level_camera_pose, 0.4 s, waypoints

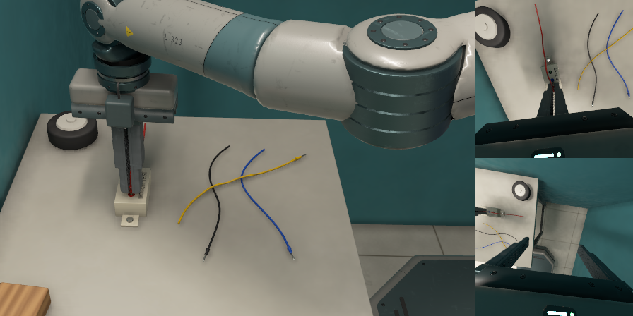R -90 359 1021, 0 100 0, -3 0 100, 128. L -124 565 676, 0 100 0, 100 0 -5, 4. Camera 611, 3 61 79, 100 -5 0
R477590505500600500497500600128 L469641419500600500600500495004

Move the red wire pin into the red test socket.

L469642419500600500600500496000
